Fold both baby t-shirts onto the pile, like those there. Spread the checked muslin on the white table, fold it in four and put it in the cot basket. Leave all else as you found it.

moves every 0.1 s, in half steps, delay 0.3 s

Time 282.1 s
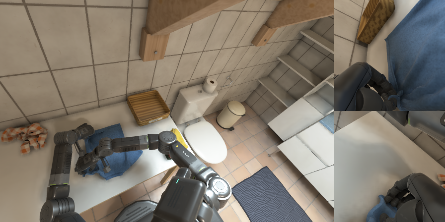C550 R448743325497600499409497458016t516535622i521564625m504567624r488565622l472567609e546689352 L434739376480594528431507428000t515459623i520444625m504446625r488450622l473448610e439710273

R504498502t500503500i500498500m500498500
Ri500498500m500498500r500498500l500498500
Rt500503499i500497500m500498500r500498500
R503498499499500502500t500503499i500497500m500498500r500498500l500498500
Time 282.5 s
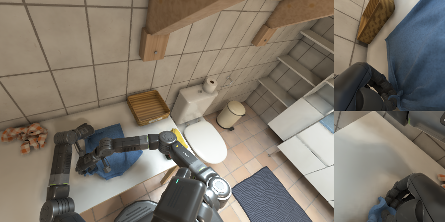C550 R448743325496600498409496459009t516539621i521561624m504564624r488562622l473564609e547690352 L435739376480594529431507428000t515459623i520444625m504446625r488450622l473448610e439710273

R504498500i500497500m500498500r500498500l500498500
Rt500503500m500498500
R504498500499500502500r500498500l500498500
Rt500503499i500497499m500498499
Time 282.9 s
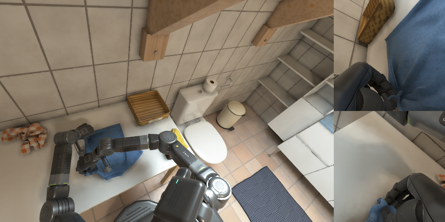C550 R448743325496600498409495459004t516541621i521559624m504562624r488559622l473561609e547690352 L434739376480594529431507428000t515459623i520444625m504446625r488450622l473448610e439710273

R503500499499500502500t500504499i500496499m500498500r500498500l500498500
R503498499
R504498500499500502500
R504498500498500504500i499496499m500498500r500499500l500499500
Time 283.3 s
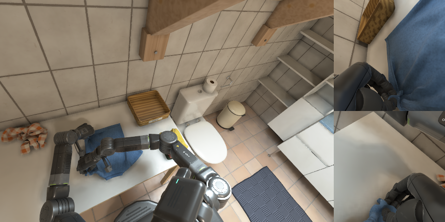C550 R448743326495600497409494459002t516542621i521558624m504560624r488557622l473559609e548691353 L434739376480594528431507428000t515459623i520444625m504446625r488450622l473448610e439710273

Rt500504499i499495499l500499500
Rr500499500
R504500500499500502500t500505498m500498499r500498500l500499500
Rt500506498i500494498l500498500
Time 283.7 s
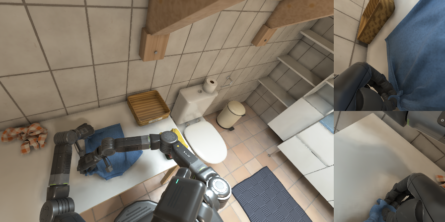C550 R448743326493600496409492459001t516542622i521558625m504559625r488556622l472558609e549691353 L434739376480594528431507428000t515459623i520444625m504446625r488450622l473448610e439710273

Rm500498499
hold
hold
hold
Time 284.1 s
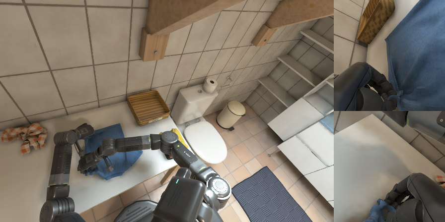C550 R449743326492600496409491459001t516542622i521558625m504558624r488554622l472556609e550692353 L434739376480594528431507428000t515459623i520444625m504446625r488450622l473448610e439710273

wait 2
R495498496 L500496500
R490496492502498501500 L498496499498502499500
R486492487 L498494499
R487490486501498498500 L498494499498504499500
R487488486 L497492501
R489486489501498498500 L497492501500504500500
